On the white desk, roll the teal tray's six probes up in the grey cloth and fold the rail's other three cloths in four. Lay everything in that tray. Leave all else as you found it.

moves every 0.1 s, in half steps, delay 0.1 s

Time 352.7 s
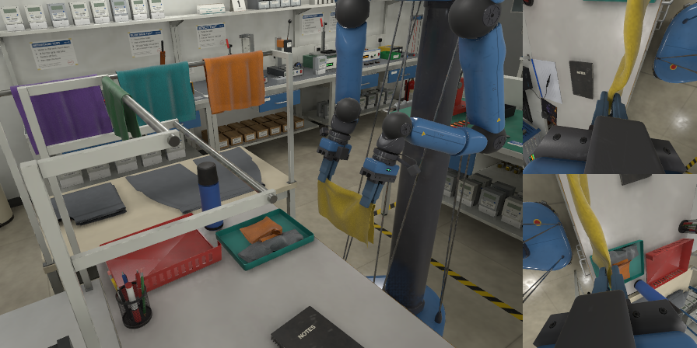C526 R543640519468593481421462452010e577611605 L567640479468593481579538548010e660606512

R500530500e501532498 L500528500e498532499
R500542500e500542500 L500542500e500542500
R500550500e501542503 L500550500e502542501
R500550500e501542503 L500550500e502542501
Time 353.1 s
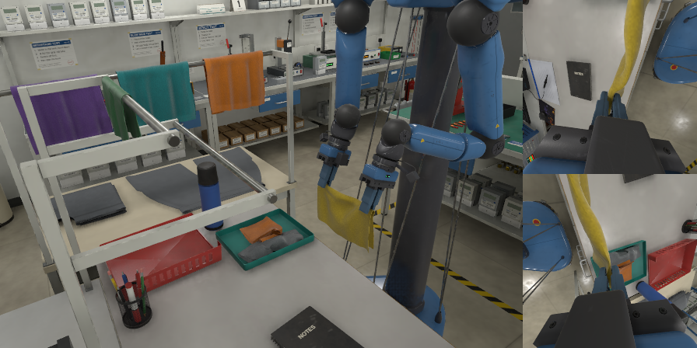C526 R543646519468593481421462452010e577617605 L567646479468593481579538548010e660611512

R500544500e500542500 L500546500e500542500
R500542500e500542500 L500542500e500542500
R500542500e500542500 L500540500e500542500
R500540500e500542500 L500538500e500542500
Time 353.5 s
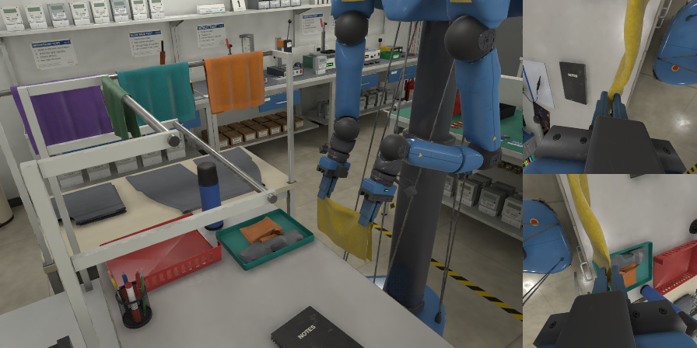C526 R543657519468593481421462452010e577626605 L567657479468593481579538548010e661620512

R500538500e500542500 L500540500e500542500
R500536500e499542497 L500538500e498542499
R500528500e498542495 L500528500e496542498
Re500524496 L500512500e496526498
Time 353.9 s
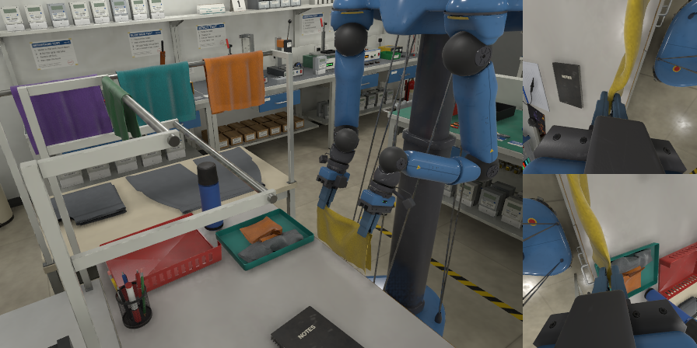C526 R543666519468593481421462452010e577635605 L567666479468593481579538548010e661630512

R500502500
hold
hold
hold
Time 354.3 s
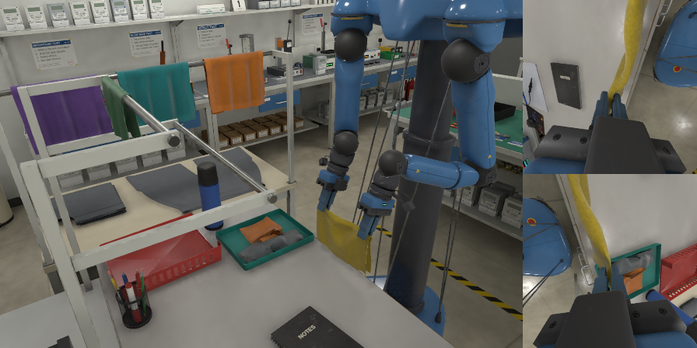C526 R543667519468593481421462452010e577638604 L567667479468593481579538548010e660633512

hold
R512504508502500496500 L513504506502500496500
R522506515503500495500 L523506511503500495500
R525508517503500495500 L525508512504500495500
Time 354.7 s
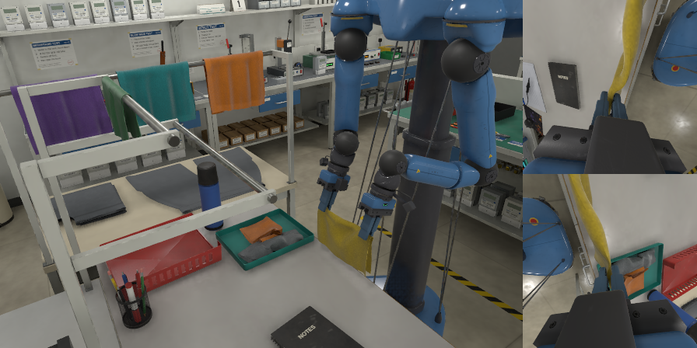C526 R544668520469593482420464452010e577638605 L569668480469593481580536548010e661633512

R524508516504500495500 L525508512505500494500
R519510511505500494500 L520510509503500493500
R514512509503500493500 L516512508503500493500
R510514507503500493500 L511514505503500495500
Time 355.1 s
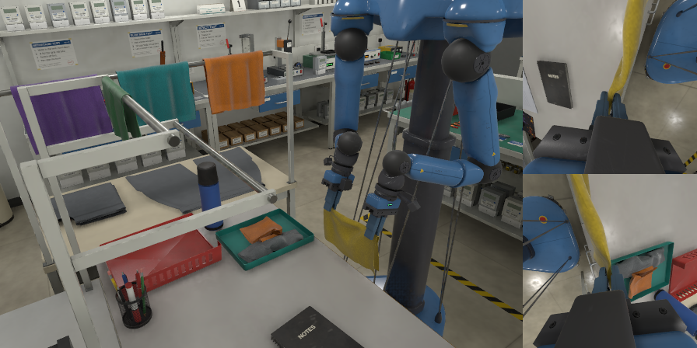C526 R549670523473595484419469451010e577638607 L574670482473595484581531549010e664632513

R508514506503500493500 L507514503503500495500
R505516503503500495500 L505514503503500495500
R502518501503500495500 L502516501503500495500
R498520499504500495500 L500520500504500495500
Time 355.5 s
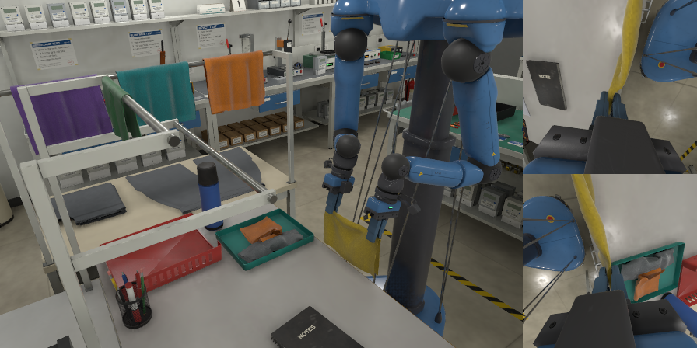C526 R551673524478597486417474450010e577638608 L575673483477596486583526550010e664632513

R498522499504500495500 L498522499504500495500
R498520499503500495500 L496520498503500495500
R496516498503500495500 L496518498503500495500
R495512497503500495500 L496514498503500495500
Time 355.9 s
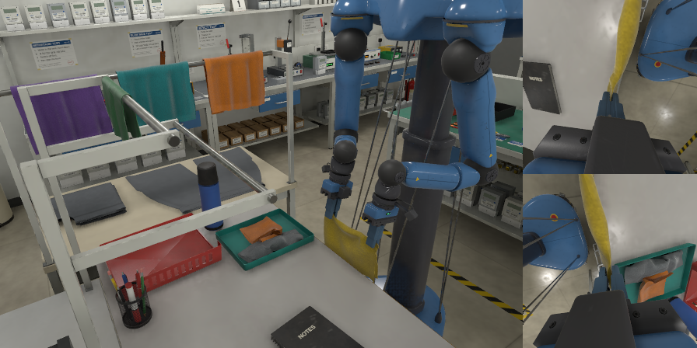C526 R550678524482598489416479450010e577638606 L575678483481598489584522550004e661632513

R494510495503500495500 L493510497503500495500
R488508492503500495500 L488506492503500495500
R485506490503500495500 L485506490505500494500
R481506489504500495500 L479506488505498494500
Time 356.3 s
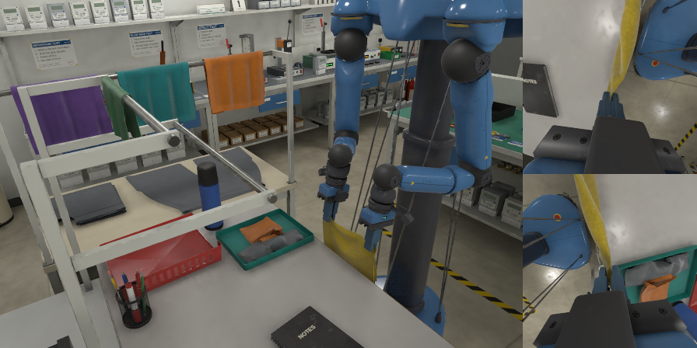C526 R548680522486599491415483449010e577638603 L573680481485599491584517551004e657634512

R477506487504500495500 L477506487503500495500
R476504486503500495500 L476506486503500495500
R475504483503500495500 L475504483503500495500
R473504483504500495500 L473504483503500495500
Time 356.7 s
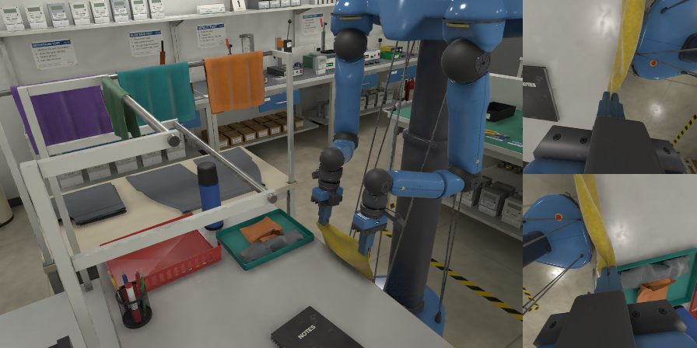C526 R543681519490599494415488449003e576639598 L568681478490599494585512552004e648636510

R473504483503500495500 L475504483503500495500
R472504484503500495500 L473504483504500495500
R474506485504500495500 L474506485504500495500
R476506486504500495500 L476506486503500495500
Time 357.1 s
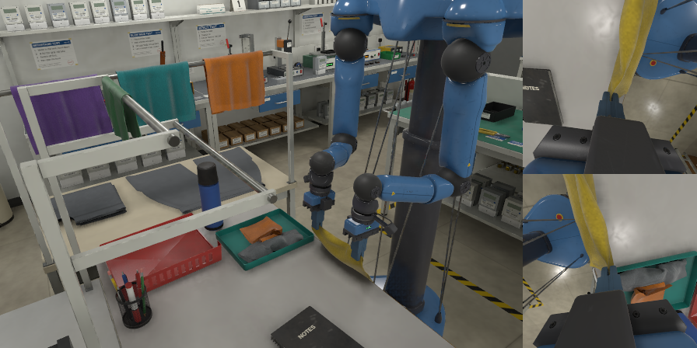C526 R537682516494600497415493449003e573638590 L562682475494600497585507552004e639638507

R477506487503500495500 L477506487503500493500
R477508487503500495500 L478508485503500493500
R480510486503500495500 L480510486503500495500
R479512488503500495500 L481512489503500495500
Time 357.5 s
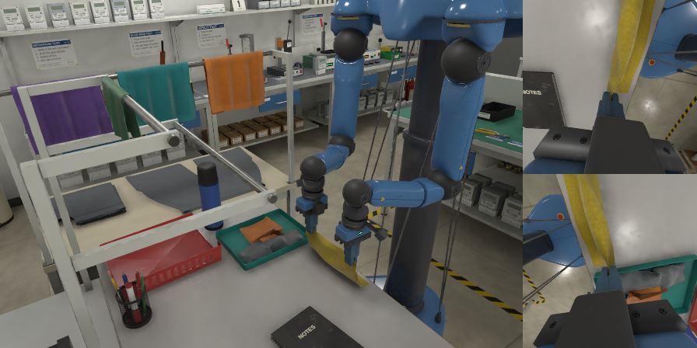C526 R532684513498600499414498448003e569638584 L557684472499600499586502552004e631639504

R481514489503500495500 L479512488504500495500
R481514489503500495500 L479514488504500495500
R481514489504500495500 L481514489503500495500
R479514488504500495500 L481514489503500495500
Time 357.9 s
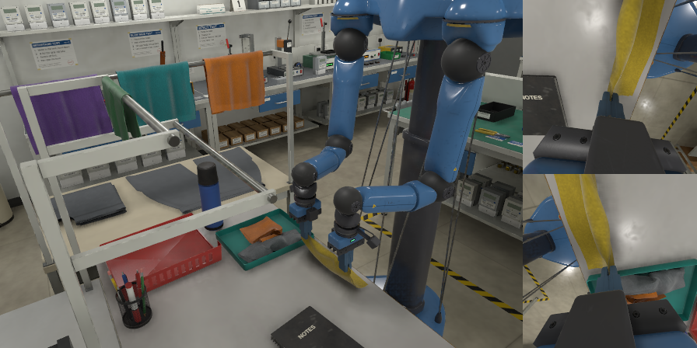C526 R528687510503600502414503448003e566636579 L552687469503600502586497552004e624638501

R481516489503500493500 L481516489503500495500
R481516489503500493500 L481518489503500493500
R481516489503500495500 L481516489503500493500
R481516489503500495500 L481514489504500495500
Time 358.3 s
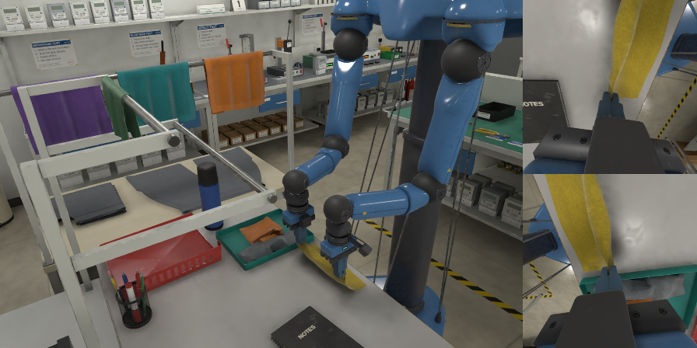C526 R523691507508600505415509448003e561635573 L548691466508600504585491551004e617637497

R483516490504500495500 L483514490504500495500
R483514490504500495500 L483514490503500495500
R483514490502500496500 L483514490502500496500
R483514490502500496500 L483516490502500496500
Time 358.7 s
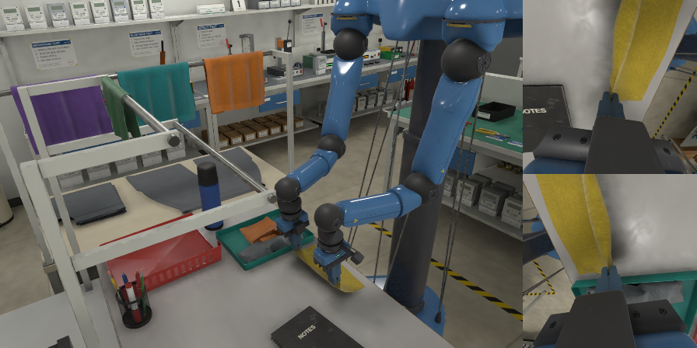C526 R519695505511599507415514449003e557632568 L544694464512599507585486551004e610636494

R483514490503500495500 L483516490502500496500
R483514490503500495500 L483514490503500495500
R483516490502500496500 L483514490503500495500
R483516490502500496500 L483516490502500496500
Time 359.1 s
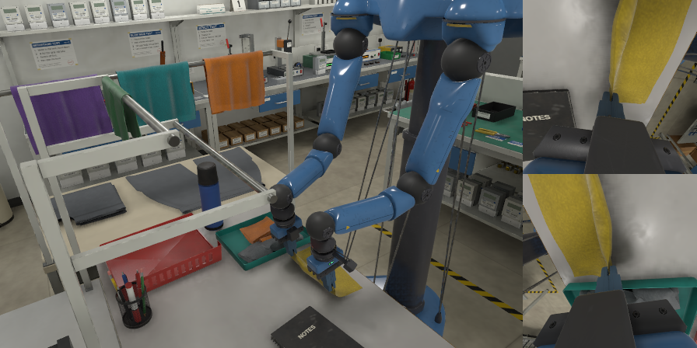C526 R516698503515598509416518449003e552629563 L540698462515598509584482551004e604634491

R483514490502500496500 L483516490504500497500
R485514490502500496500 L483514490504500497500
R485516490504500495500 L485514490503500495500
R485516490504500495500 L485516490503500495500
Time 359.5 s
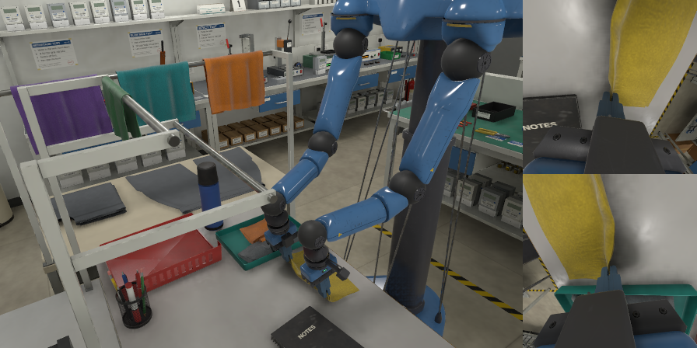C526 R512702500518598511416521449003e547625558 L536702459518598511584479550004e597631488

R485512490502500496500 L485514490502500496500
R491508496
L498502499
L502502501500500500490
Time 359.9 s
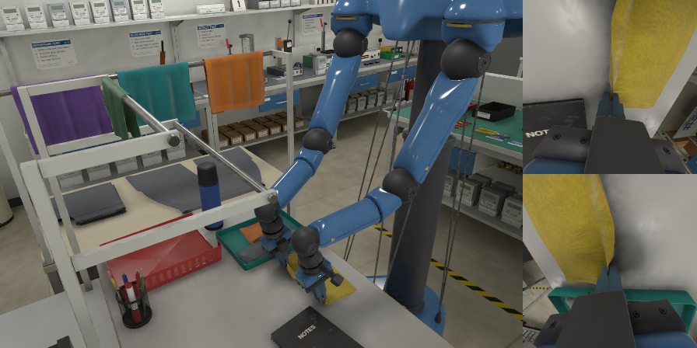C526 R509704499521597513417524450003e542620552 L534704458521597513583476550004e592628485

hold
hold
hold
hold
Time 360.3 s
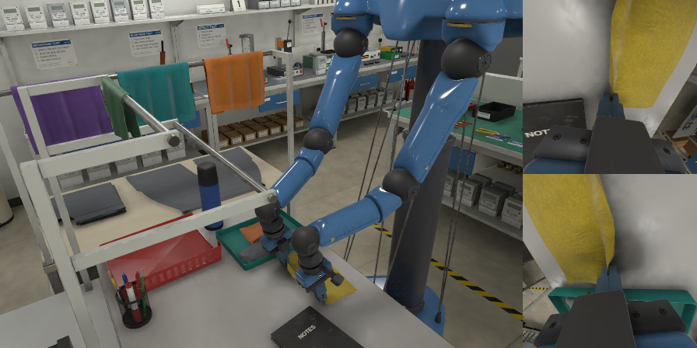C526 R509704499520597512417524450003e542620552 L534704458521597513583475550004e591628485

R500498500501500498505 L500502500499500502510
R500496500501500498509 L500500500499500502508
L500500500
R499496497500500500515 L500498500500500500514
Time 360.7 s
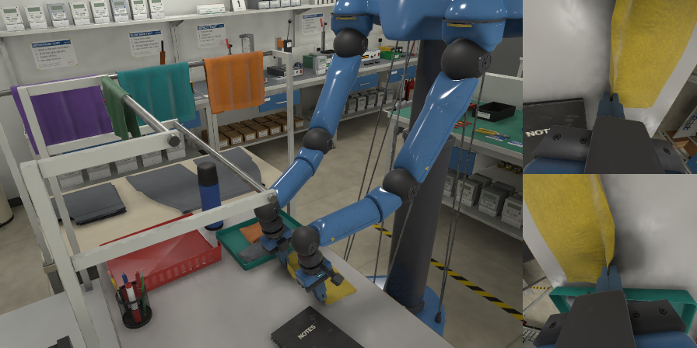C526 R509704499521597513417525450003e542620552 L534703458521597512583476550004e592628485

R499496497 L500498500
R498494499 L498496499500500500507
R498496499499500502500 L496496498499500502500
R495496497 L495494497
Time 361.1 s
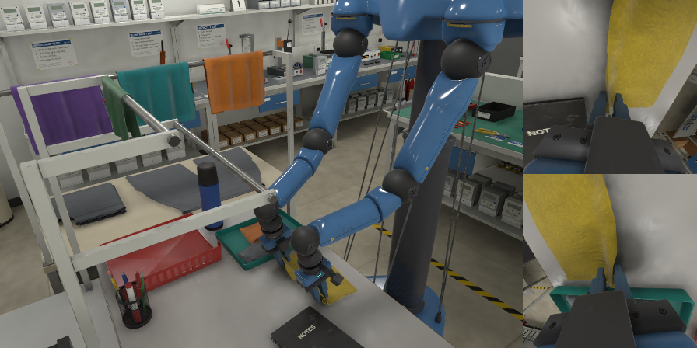C526 R509703499521597513417524450018e542620552 L534703458521597513583476550019e591628485

R491496496499500502500 L493496497499500502500
R487496494 L488496492499500502500
R488498492499500502500 L486496491499500502500
R488496492498500504503 L488496492499500502500
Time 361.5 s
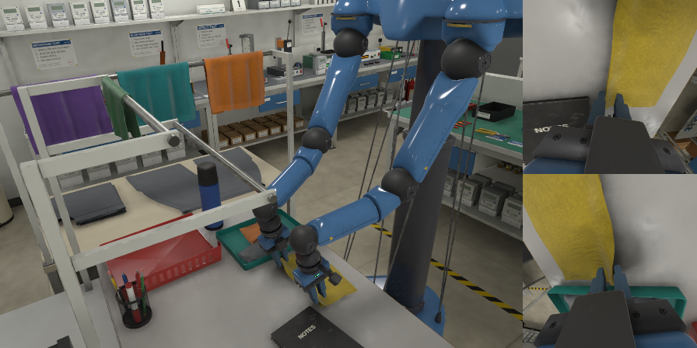C526 R507702498520597512417523450018e541619551 L531702457519597512583477550019e590627484

R491494496 L492496494499500502500
R493492497499500502505 L495492497498500504504
R496490498497500505500 L496488498497500505500
R498486499495500506507 L498486499495500506506
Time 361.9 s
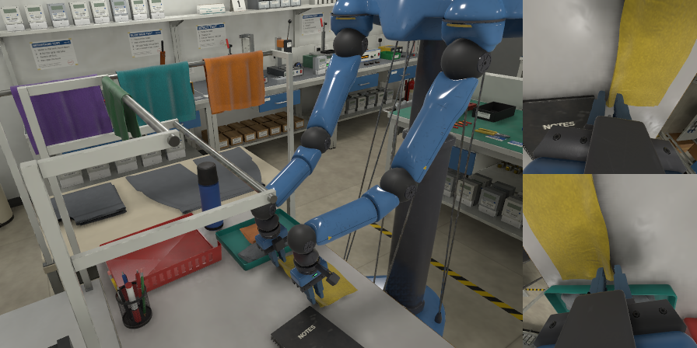C526 R505701496518598511416521449020e540618550 L530701455517598511584480550019e589627483

R500480500495500506500 L500480500495500506500
R500474500496500509503 L500474500496500509509
R502470501496500509500 L502470501496500509500
R504470502495500506500 L504470502495500506500
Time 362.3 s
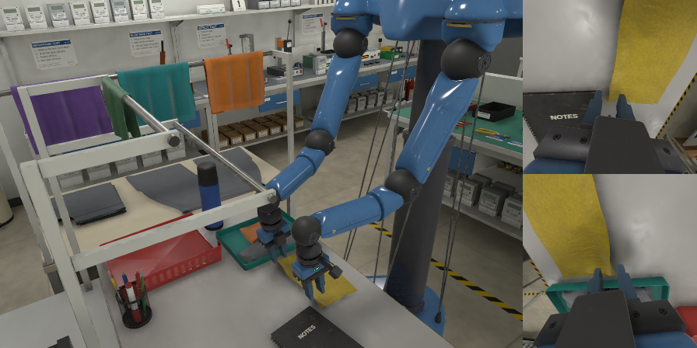C526 R505696496511599507415513449028e544622555 L529696455511599507585487551029e593629486

R504482502 L502482501
R502494501
hold
L500500500
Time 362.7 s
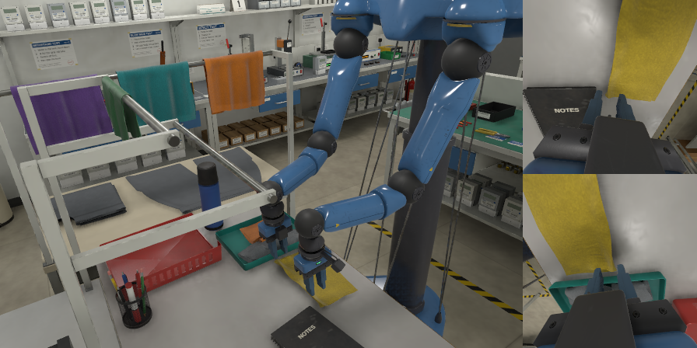C526 R505693497510599505415511449028e547625557 L530693455509599505585489551029e596630487

R501498498499498502503 L501498503499496502500
R503492495499486502500 L510490511497484505500
R507484490497472501504 L519482520497474507504
R509478486497466501500 L524480525496468509500
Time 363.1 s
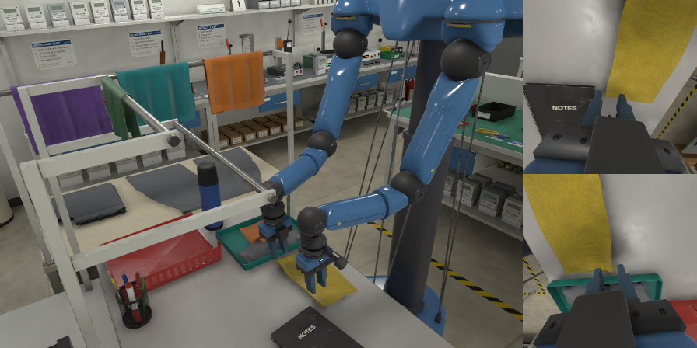C526 R505692495508599506419510442028e547625557 L531692457507600505581492558029e598631488

R509480486496466503506 L522482524496466509506
R507482486496466503500 L520482523496466509500
R508484488497466501500 L517484524496466509500
R509484486496466500500 L517486524496466509500
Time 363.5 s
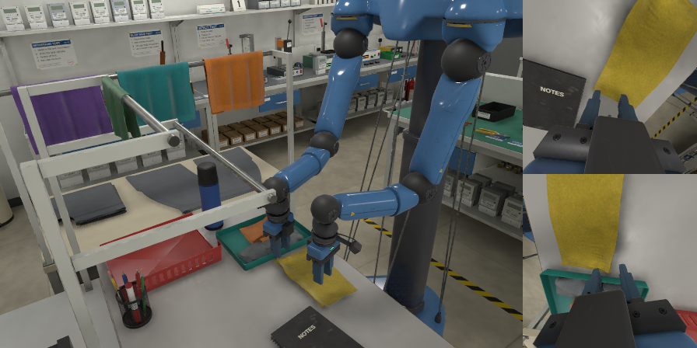C526 R507688492506600505437507423035e548625556 L536687462498600502564500577035e608635493

R509486486496466500504 L517486524496466509504
R509488486497466501500 L516488523496466509500
R509490486496468503500 L516490523496466509500
R509494486496468503500 L513494524496466509500
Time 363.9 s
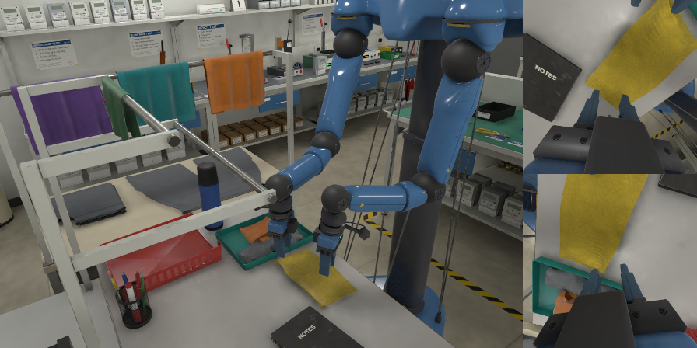C526 R509685489504600503459505409039e549625555 L539685467492600497541506591039e617637498

R510496487497466501500 L511496523498466508500
R510498487498468499500 L511498523499468506500
R510500487499470497503 L510500525502470505503
R511500485500470496500 L509500527504472506500
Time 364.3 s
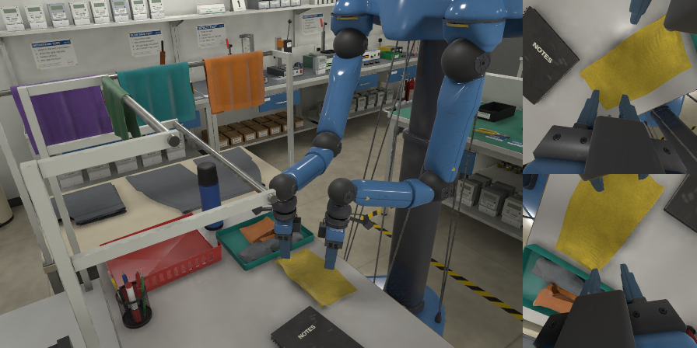C526 R511684487503600502482503402039e550624554 L542684472487599493517510598039e624638501

R511500485499472497504 L509500527504472506504
R512500488499472497500 L508500526504472506500
R512500488499470497503 L507500528504472506500
R512500488500470496500 L506500529503470504500
